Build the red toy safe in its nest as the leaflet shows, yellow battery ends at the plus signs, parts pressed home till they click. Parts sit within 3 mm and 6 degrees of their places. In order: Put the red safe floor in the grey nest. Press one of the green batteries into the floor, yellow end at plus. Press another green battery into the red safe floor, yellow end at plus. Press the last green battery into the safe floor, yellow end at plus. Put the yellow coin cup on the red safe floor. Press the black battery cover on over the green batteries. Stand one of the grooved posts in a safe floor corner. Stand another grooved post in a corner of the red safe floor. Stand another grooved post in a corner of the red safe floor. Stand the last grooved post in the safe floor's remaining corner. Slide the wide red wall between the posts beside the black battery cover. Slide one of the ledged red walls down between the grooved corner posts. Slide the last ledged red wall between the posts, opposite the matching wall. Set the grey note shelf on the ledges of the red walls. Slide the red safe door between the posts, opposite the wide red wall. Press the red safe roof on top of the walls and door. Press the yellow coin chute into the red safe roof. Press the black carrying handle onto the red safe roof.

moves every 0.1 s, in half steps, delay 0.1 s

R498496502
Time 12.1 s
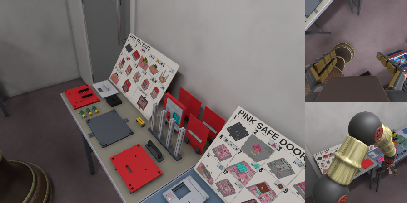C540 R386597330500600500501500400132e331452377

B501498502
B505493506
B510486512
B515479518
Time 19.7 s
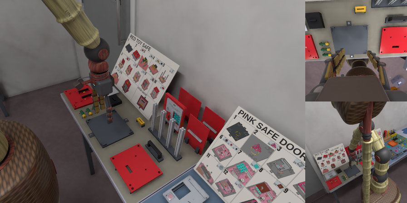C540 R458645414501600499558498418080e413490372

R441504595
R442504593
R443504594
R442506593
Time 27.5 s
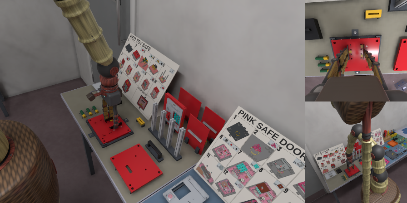C540 R466666421500600500558500418056e429505386

hold
R499498497500500500511
hold
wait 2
R499498497
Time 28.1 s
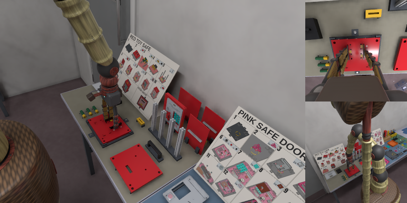C540 R465666420499600500558500418062e429505386

hold
hold
hold
R498474499500494500460
R496448499500484500460
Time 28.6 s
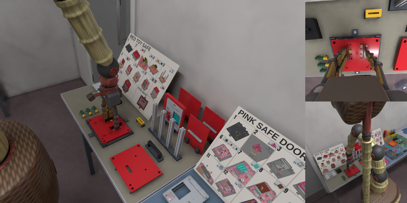C540 R465666420499600500558500418068e428504385

R479428505501462498460
R458426512500440500500
R437440522500426500463
R425460529500420500500
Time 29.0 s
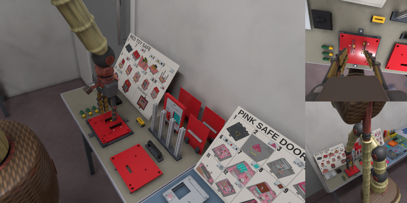C540 R460652423501600500581500441052e417495380

R420480533499418502500
R420494533499418502500
R420512533501416503500
R420528533502416501500
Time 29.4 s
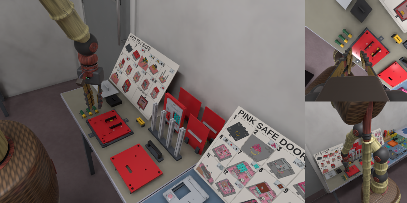C540 R445649429501600499599499489027e410493381

R427546530502420501500
R435558524501426503500
R459560514501448503500
R482550505502470501500
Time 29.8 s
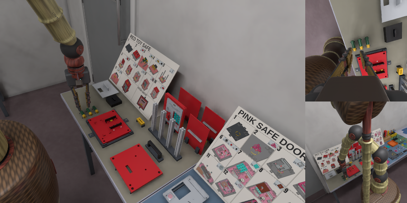C540 R430658435501600499589500545027e406498390

R496528499502486501500
R498510496
hold
hold
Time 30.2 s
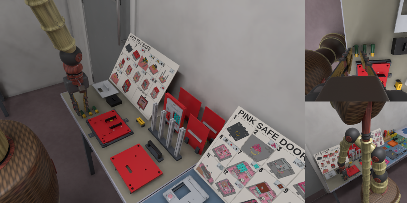C540 R428665436500600499582500558027e408502395

hold
R496508499
R494518501503498499500
R496522499
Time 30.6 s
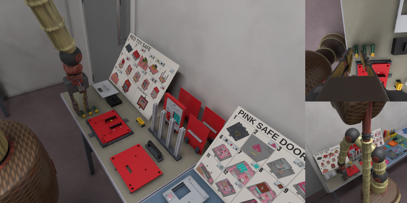C540 R427666436500600500582500557027e408503395

R499518497
R499510497500500500500
R499502497
hold
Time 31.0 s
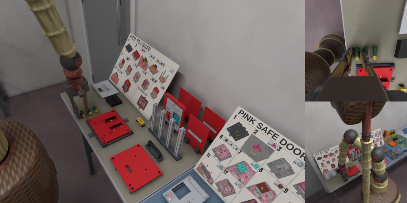C540 R427671437500600500581500558027e409505398

R499496497500500500473
hold
hold
hold
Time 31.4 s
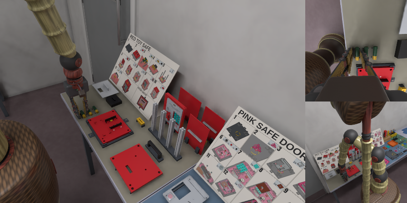C540 R427670437500600500581500558027e409505398

hold
hold
hold
hold
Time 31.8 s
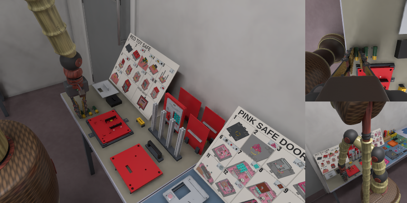C540 R427670437500600500581500558016e409505398

hold
hold
hold
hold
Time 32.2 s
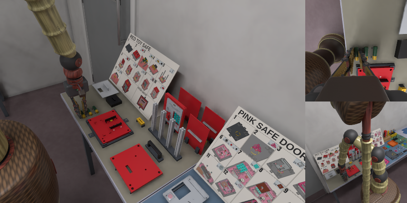C540 R427670437500600500581500558015e409505398

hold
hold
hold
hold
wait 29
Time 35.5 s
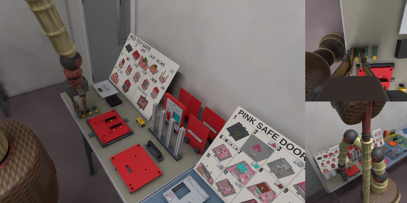C540 R427670437500600500581500558015e409505398

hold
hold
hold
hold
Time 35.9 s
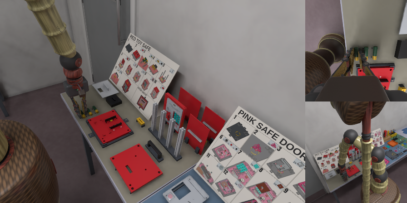C540 R427670437500600500581500558014e409505398

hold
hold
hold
R507472497499502502500
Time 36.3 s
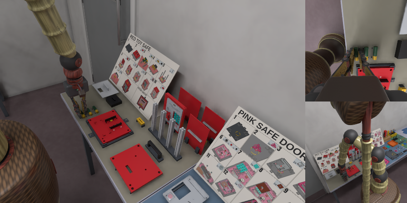C540 R427670437500600500581500559014e409505398

R516448494496502507500
R542434485488502514500
R571442478483500518500
R594460475481500521500
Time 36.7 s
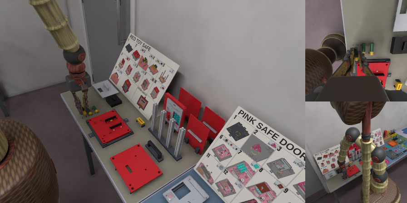C540 R433661435494600496581507558013e413501392

R602480470478500521500
R605490470478500521500
R602490470479500520500
R599494471482502517500
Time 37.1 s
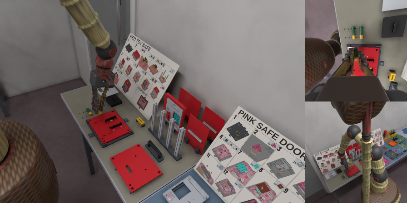C540 R452657430480597483579526555013e425505394

R590504471483500515500
R562518479488500511500
R532528488494500506500
R510520492
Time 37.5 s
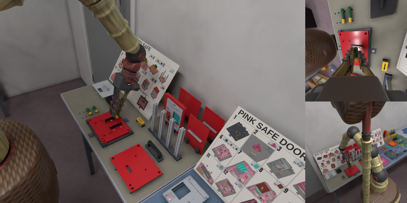C540 R470658426469591472576541551013e441516397

hold
R499496497500500500500
hold
hold
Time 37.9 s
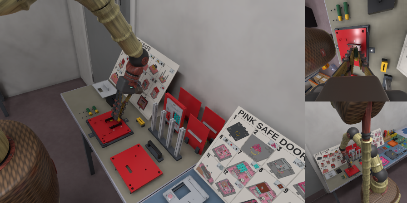C540 R471661425469591471576542550012e443518398

R499502497500498500500
R499506497
R498506496
R499504497
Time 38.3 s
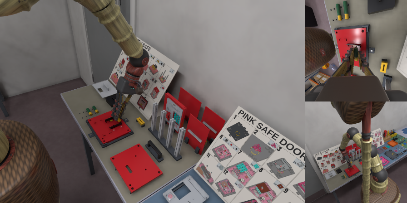C540 R472662425469590471575542551013e443519398

R498502499
R497502501
R498504499502500501500
R499506497505500503500
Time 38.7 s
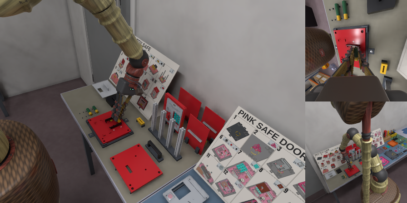C540 R471663425469590471575542551012e444520399

R501508496507500504500
R501508496507500504500
hold
R499500497
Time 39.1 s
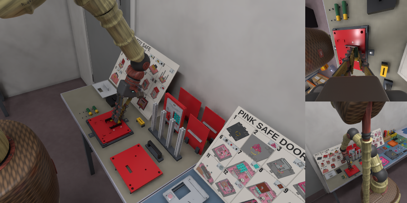C540 R471665425466590474574543552013e445521398

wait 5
R499498494
hold
hold
R498498496500500500510
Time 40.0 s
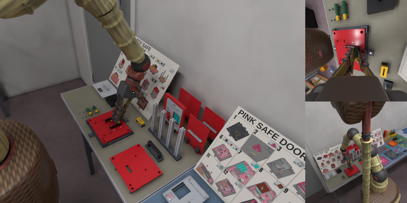C540 R472666425466591475574542552013e445521398

R498498496500500500505
hold
hold
hold
hold
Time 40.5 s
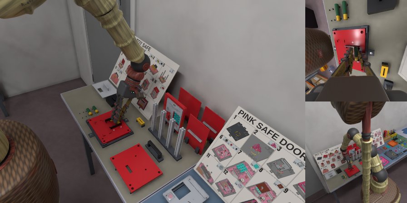C540 R471665425466591475574542553022e445521398

hold
hold
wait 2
R505478503498506496540
R509456511497516491540
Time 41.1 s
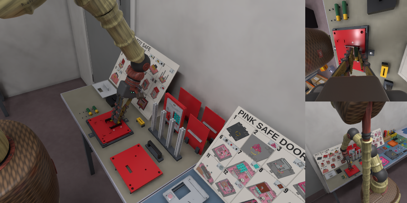C540 R471665425466591475574542552017e445521398

R494440523495532482540
R469442528492546476540
R448450530491556470540
R437464530492562468534
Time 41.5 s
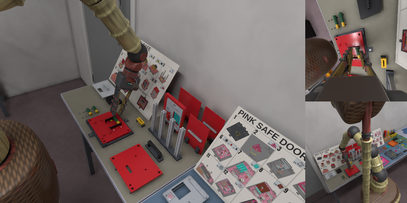C540 R470656429472593478588534534029e438513396

R432476526494566469500
R433482525497568469500
R431486521500568471500
R429490520504568473500
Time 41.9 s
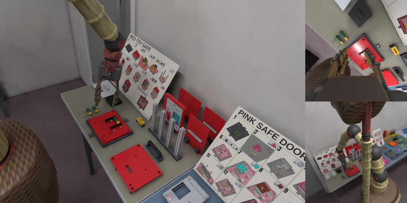C540 R456650435486598484599512488063e423503393

R429502520505568475500
R430518518507568476500
R437540515510568478500
R449556511512564479500e475522534
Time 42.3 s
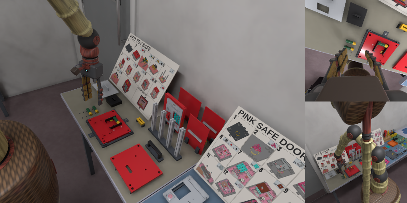C540 R439653441502600491578493437063e408499393

R471558504509546487500e490530539
R489550502507526493500e505530535
R499528497504512498500
hold
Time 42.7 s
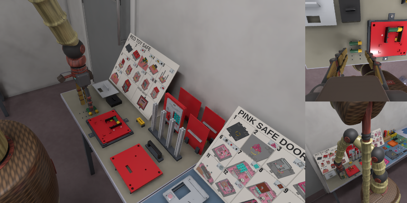C540 R434664442509599495556491418063e407503398

R499496497
R498496496
R499498497
R501508498
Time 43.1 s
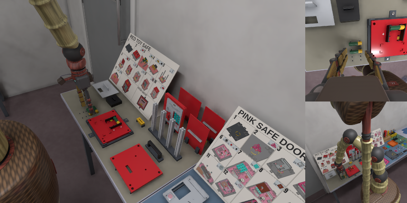C540 R434665442509599495555491417063e407504399

R501518498500498500500
R499522497
R498516499
R499508497
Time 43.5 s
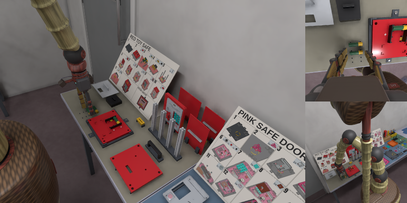C540 R434668442509599495556491417063e408506401

hold
hold
R499496497501500498460
R499498497501500498460
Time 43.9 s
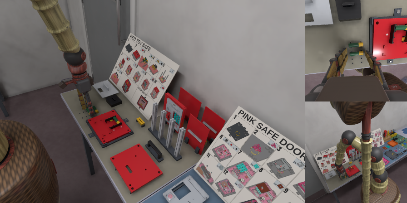C540 R434670442509599495556491417063e409507402

R499498497500500500460
hold
R499496497500500500460
R499496497500500500460
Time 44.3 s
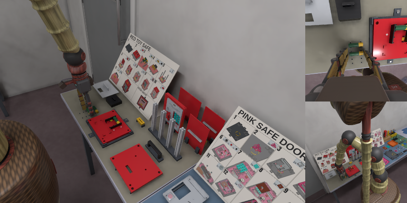C540 R434670442509599496556491417054e409507402

R498496499500500500490
R498496499500500500490
R499496497500500500490
hold
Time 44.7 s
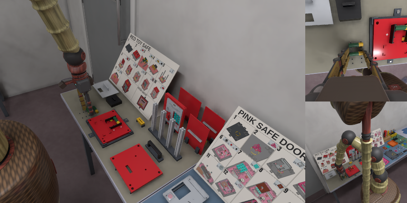C540 R434670442509599495556491417049e409507402

hold
hold
hold
hold
R498482499503514499500
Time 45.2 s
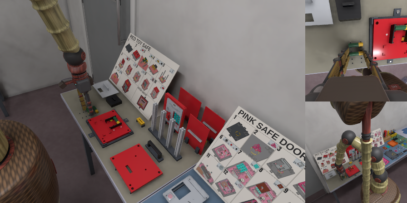C540 R434670442509599495556491417049e409507402

R500468500504532501500
R499462504506556502500
R499468512508576503500
R501474520508586503500
